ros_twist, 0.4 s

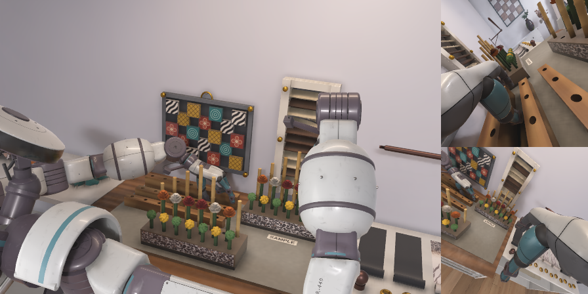R 488 -627 370, 0 0 -100, 100 0 0, 119, tips 21 -14 152, 30 130 154, 6 130 155. L 850 -239 50, 9 -36 -93, 1 93 -36, 49, tips 22 -11 153, 21 -107 155, 9 -54 93. Base. Camera -540 -725 860, 87 31 -38, 36 -93 5

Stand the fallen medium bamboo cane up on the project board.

right_twist: {linear: {x: 0.000, y: 0.000, z: 0.000}, angular: {x: 0.00, y: 0.00, z: 0.00}}
right_gripper: {position: 0.119}
right_thumb: {thumb_x: 0.000, thumb_y: 0.000, thumb_z: 0.000}
right_index: {index_x: 0.000, index_y: 0.000, index_z: 0.000}
right_middle: {middle_x: 0.000, middle_y: 0.000, middle_z: 0.000}
left_twist: {linear: {x: 0.008, y: 0.104, z: -0.006}, angular: {x: 0.15, y: 0.01, z: -0.02}}
left_gripper: {position: 0.054}
left_thumb: {thumb_x: 0.000, thumb_y: 0.006, thumb_z: 0.000}
left_index: {index_x: 0.000, index_y: 0.000, index_z: 0.000}
left_middle: {middle_x: 0.000, middle_y: 0.000, middle_z: 0.000}
cmd_vel: {linear: {x: 0.000, y: 0.000}, angular: {z: 0.000}}
